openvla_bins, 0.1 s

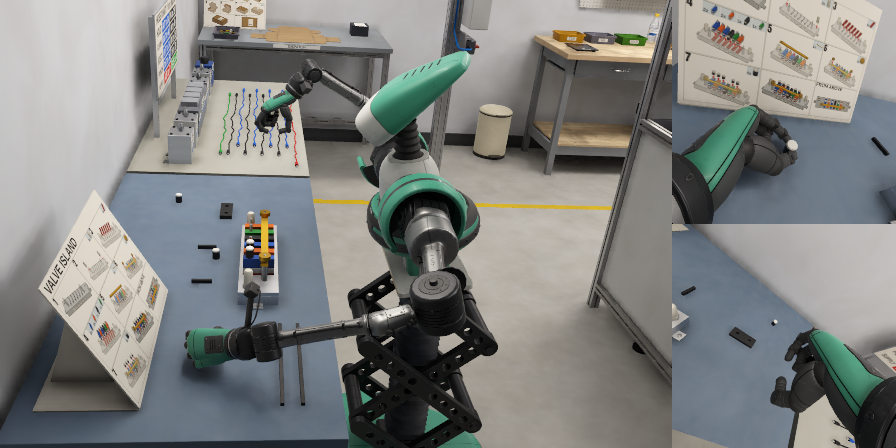R -188 -270 2068, -7 90 42, -99 -2 -11, 16, tips 17 25 106, 17 68 108, 7 44 74, -10 40 66, -21 39 59. L -285 245 1452, -27 18 95, 96 -2 28, 5, tips 19 -31 124, 20 -59 126, 6 -45 62, -10 -43 56, -22 -42 51. Base. Camera 897, 7 -90 -44

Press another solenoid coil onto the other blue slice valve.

128 128 128 128 128 128 42 128 128 128 128 128 128 128 128 128 128 128 128 128 128 128 128 128 128 128 128 128 0 128 128 128 128 128 128 128 128 128 128 128 128 128 128 128 128 128 128
